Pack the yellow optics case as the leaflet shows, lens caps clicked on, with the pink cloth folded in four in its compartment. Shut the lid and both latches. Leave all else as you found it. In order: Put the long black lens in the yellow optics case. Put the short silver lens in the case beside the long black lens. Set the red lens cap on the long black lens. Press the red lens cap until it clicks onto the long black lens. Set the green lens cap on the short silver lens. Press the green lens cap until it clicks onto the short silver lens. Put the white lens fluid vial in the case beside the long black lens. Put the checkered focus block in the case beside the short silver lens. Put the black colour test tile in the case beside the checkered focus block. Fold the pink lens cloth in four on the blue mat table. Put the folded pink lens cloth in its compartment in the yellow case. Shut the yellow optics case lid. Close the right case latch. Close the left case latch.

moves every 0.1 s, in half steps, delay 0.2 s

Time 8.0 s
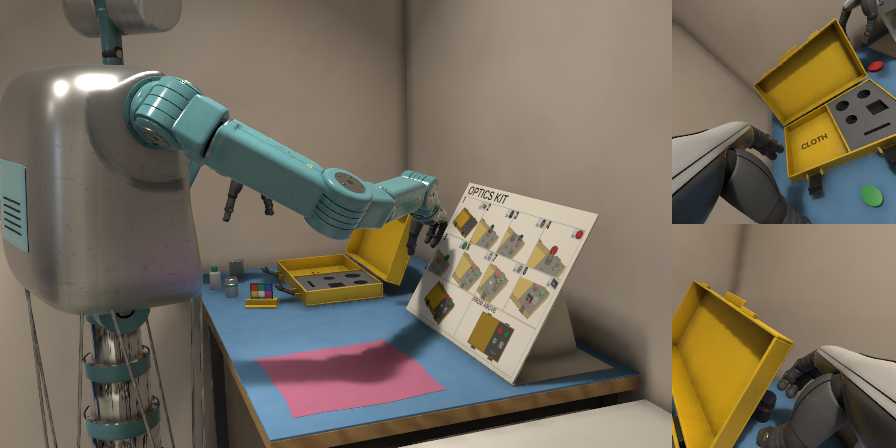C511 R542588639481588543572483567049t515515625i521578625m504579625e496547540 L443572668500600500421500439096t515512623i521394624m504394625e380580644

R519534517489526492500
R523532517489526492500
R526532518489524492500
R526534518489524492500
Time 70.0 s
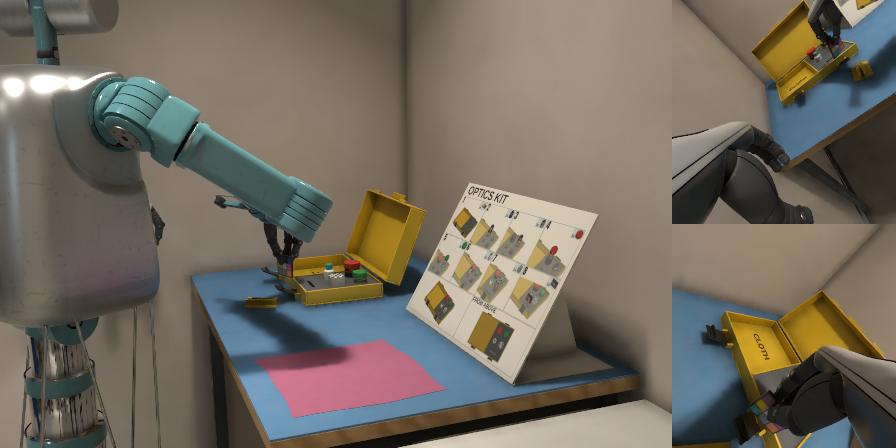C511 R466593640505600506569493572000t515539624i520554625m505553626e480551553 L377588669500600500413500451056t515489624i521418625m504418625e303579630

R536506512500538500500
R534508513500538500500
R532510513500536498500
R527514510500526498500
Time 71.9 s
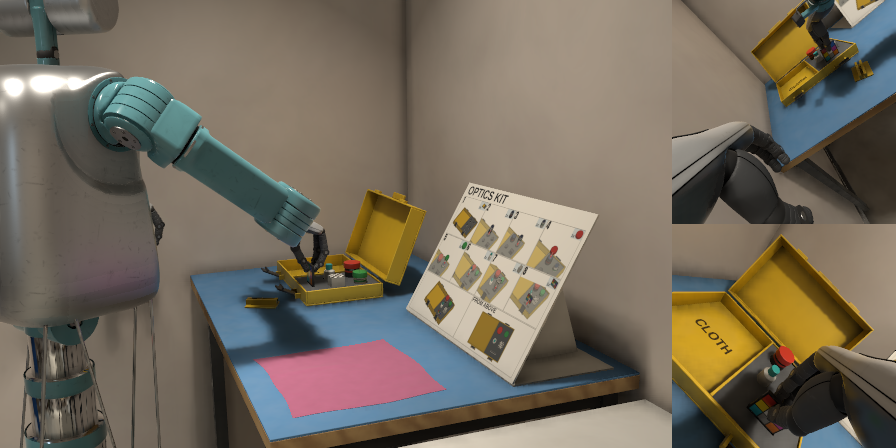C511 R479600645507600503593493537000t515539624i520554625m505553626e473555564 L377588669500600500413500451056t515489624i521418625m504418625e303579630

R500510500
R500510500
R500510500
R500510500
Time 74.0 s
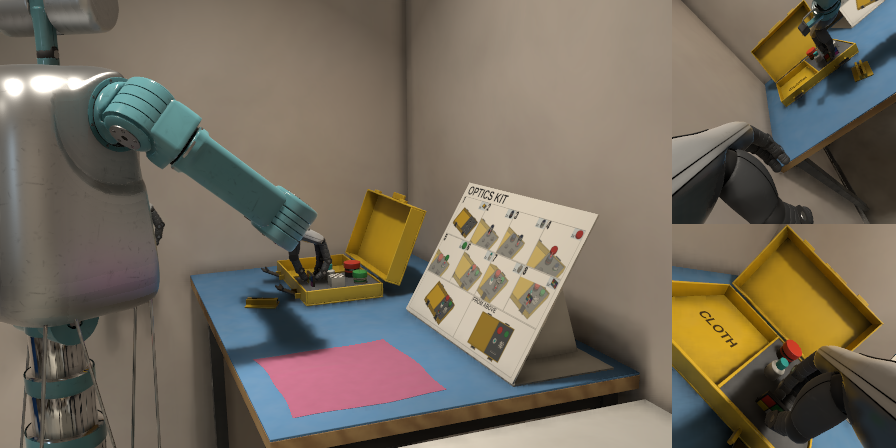C511 R479605645507600503593493537012t515533624i521560625m504561625e472557563 L377588669500600500413500451056t515489624i521418625m504418625e303579630

R492458500500492500500t500494500i500507500m500506500e515482501 L525496501500488500500
R484452500498480500500t500488500i500512500m500511500e521476495 L535500500500482500500
R472454502498470502500t500484500i500517500m500516500 L541506501500476500500
R462462502498464502500t500483500i500517500m500516500 L545508500500472500500
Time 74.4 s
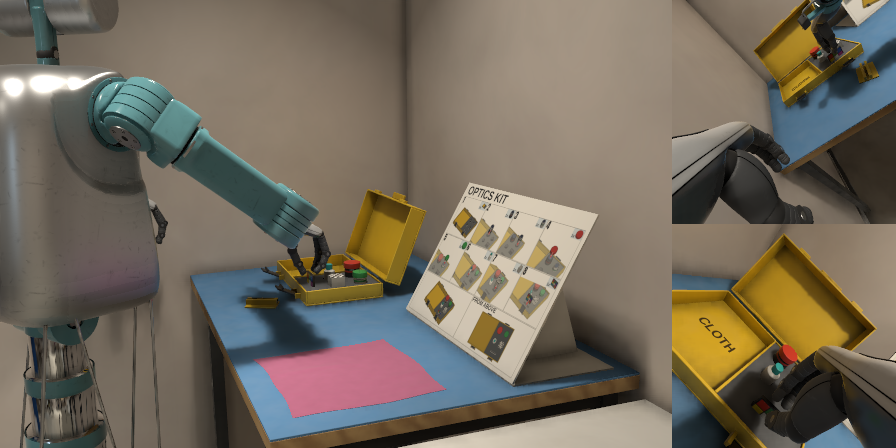C511 R478599645507600503592492539015t515532624i521561625m504562625e474555563 L379587670500600500415500447056t515489624i521418625m504418625e306580631

R456474504498462502500t500489500 L545510500500470500500e549508489
R451486503497464503500 L545512500502470500500e539502501
R448496504497464503500 L546514502502470498500e533498509
R448504504498462502500t500499500 L546514502502470498500e532496513
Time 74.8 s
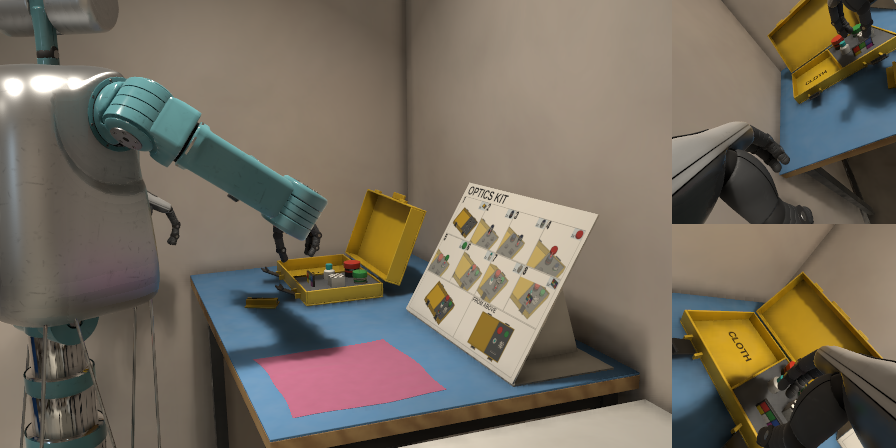C511 R470591645505600503579494560052t515514624i521581625m504580625e477551561 L389589670500600500427500431056t515489624i521418625m504418625e317582629

R449510503498464502500 L543516501500472500500e532496515
R451514503497464503500 L539516499500474500500e532494515
R458516503499468504500 L533516501502478498500e525494513
R470516503500478502500 L523514501502484498500e517496511
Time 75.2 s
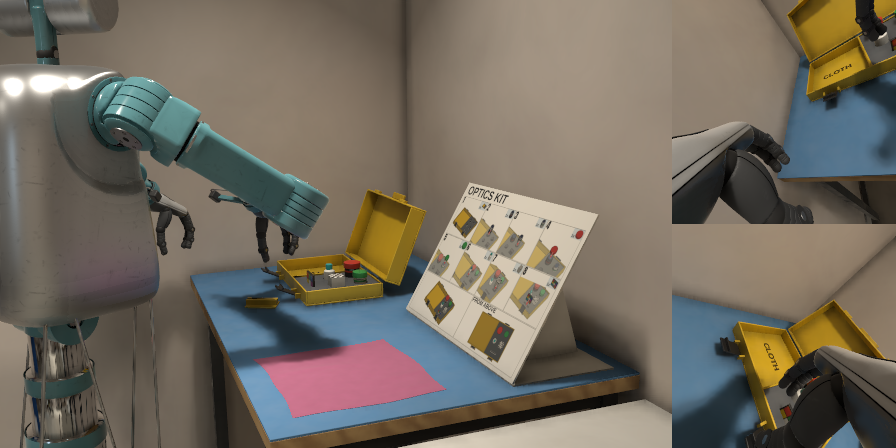C511 R459592646503600502560496580056t515511624i521582625m504582625e478551560 L398592670500600501444501417056t515489624i521418625m504418625e325581632

R482514502498488502500 L513510501500490500500e508498508
R492506502 L506504501
R498500500500498500500 L502502500
hold
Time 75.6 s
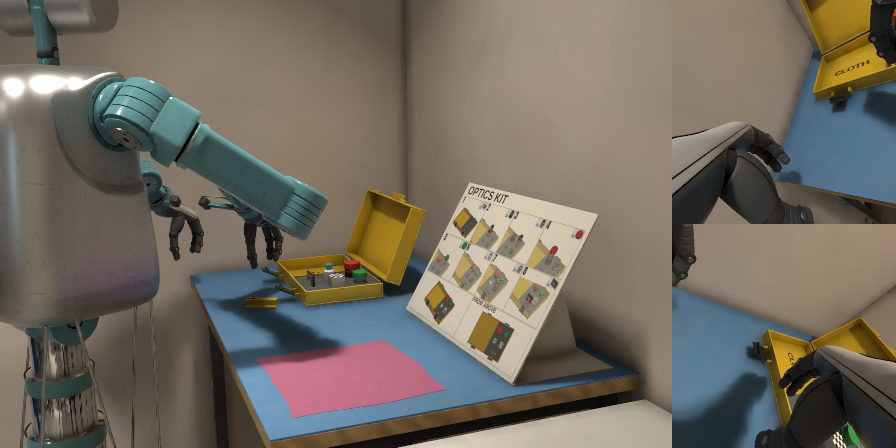C511 R452595647501600501545498589056t515511624i521582625m504582625e477552560 L404595671501600502455502411056t515489624i521418625m504418625e329580634

R502500500
B500498497
B500494489
B499488478
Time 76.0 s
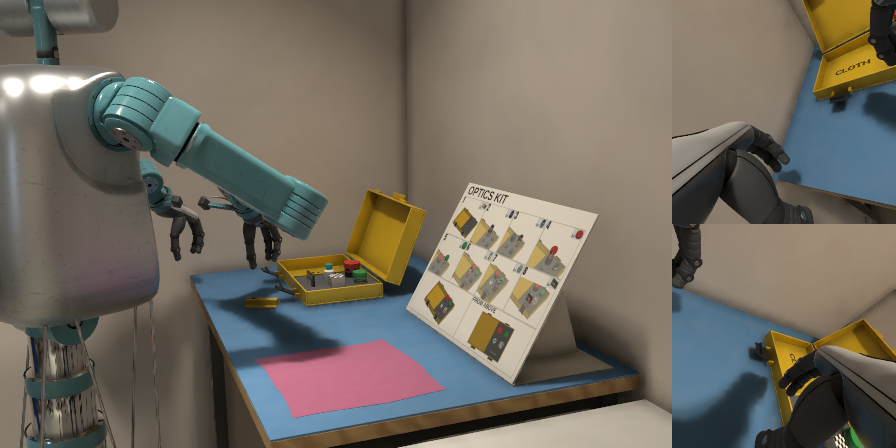C511 R452595647501600501544498590056t515511624i521582625m504582625e477552560 L404595670501600501456502410056t515489624i521418625m504418625e329580634

B497482467
B496476456
B495471447
B494467440
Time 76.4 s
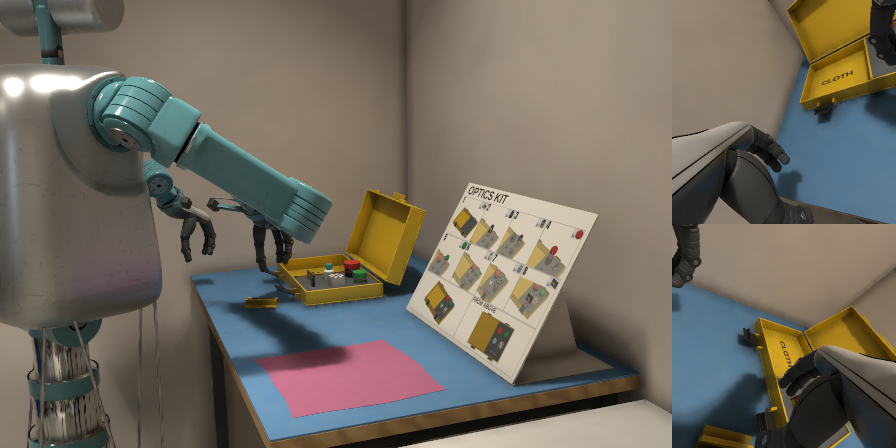C511 R460595638501600501550498587056t515511624i521582625m504582625e480552549 L414595665501600501450501413056t515489624i521418625m504418625e337580633

B493464433
B493461428
B492459425
B492459425
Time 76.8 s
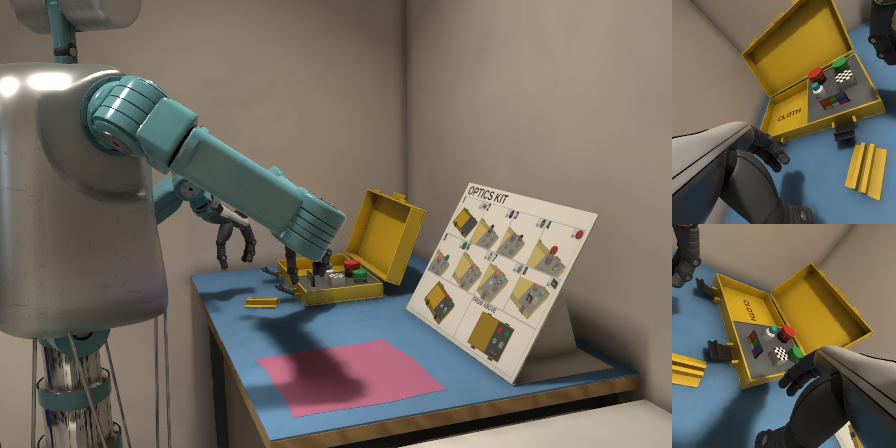C511 R481595608501600501565498576056t515511624i521582625m504582625e485552517 L441595643501600501435501424056t515489624i521418625m504418625e359580626

B492460425
B492461427
B493463431
B494466438
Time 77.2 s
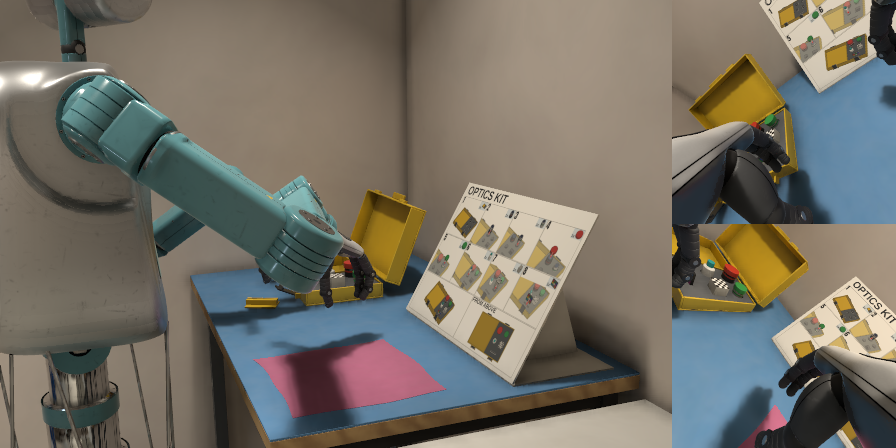C511 R500595565501600501581498559056t515511624i521582625m504582625e482552476 L468595608501600501419501441056t515489624i521418625m504418625e385580611

B495470445
B496475453
B497480463
B498486474
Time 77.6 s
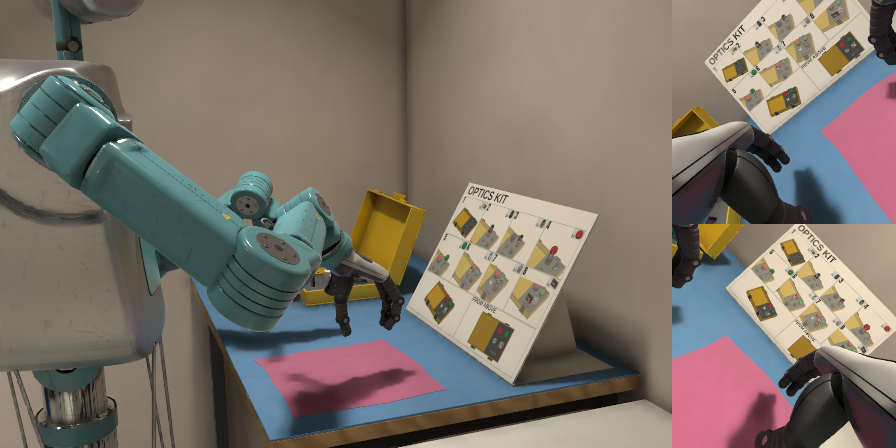C511 R507595526502600501591498542056t515511624i521582625m504582625e472552443 L485595575501600501409501458056t515489624i521418625m504418625e403580594

B499492486
hold
hold
hold
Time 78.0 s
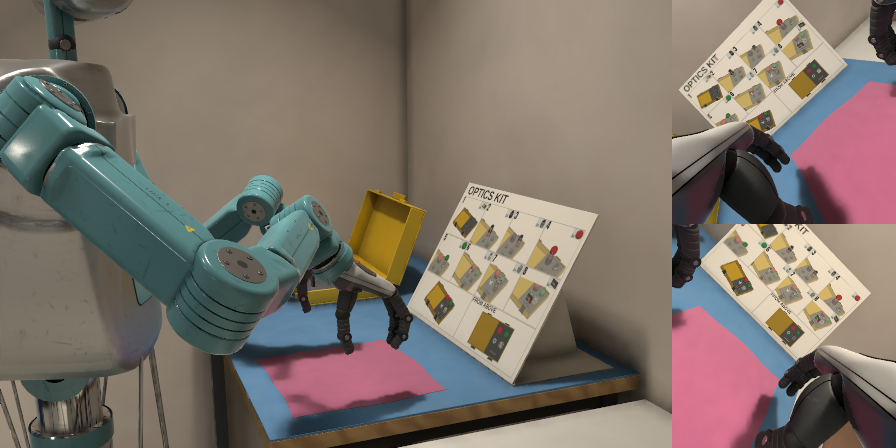C511 R507595509502600501594498534056t515511624i521582625m504582625e466552429 L490595559501600501406502466056t515489624i521418625m504418625e410580585

hold
hold
R498510496 L498510496
R496522492 L497524493e494500513
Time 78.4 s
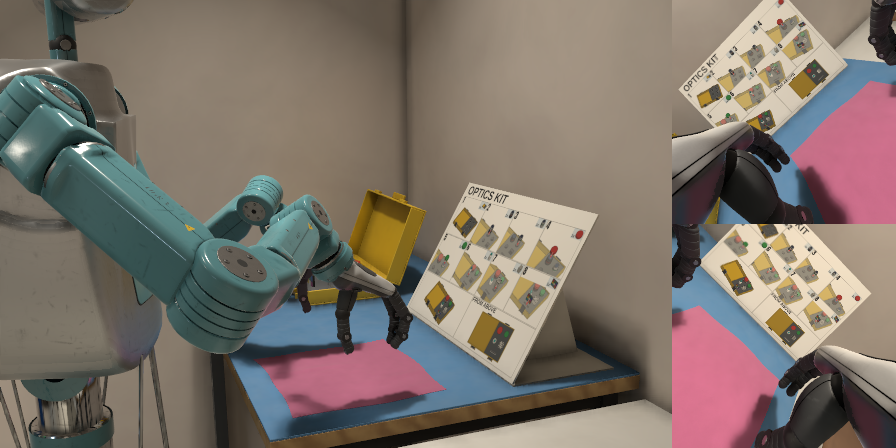C511 R507595509502600500594498534056t515511624i521582625m504582625e466552429 L489595560501600501406502466056t515489624i521418625m504418625e410580586

R496534492 L497534491e493498524
R496538495 L497536493e492498519
R497526498500502500500 L498524499e492502509
Le494502501
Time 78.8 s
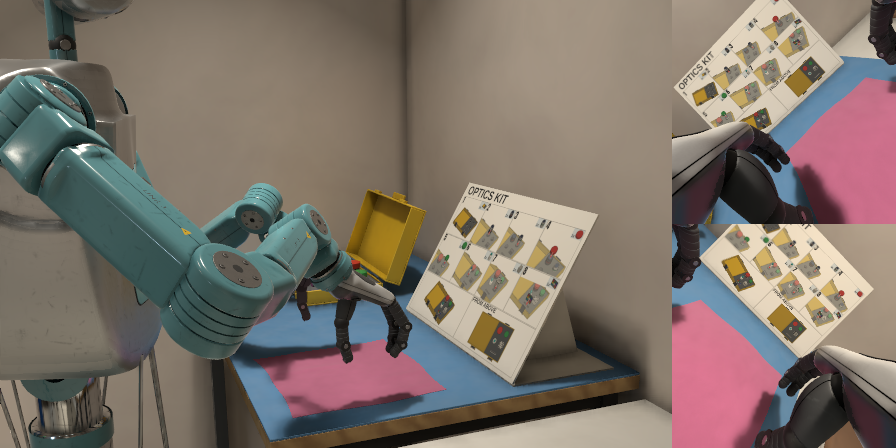C511 R507599508502600500594498534056t515511624i521582625m504582625e464553428 L489599558501600501406502466056t515489624i521418625m504418625e409580588

L500502500500502500500
hold
L500500500500500500500
hold
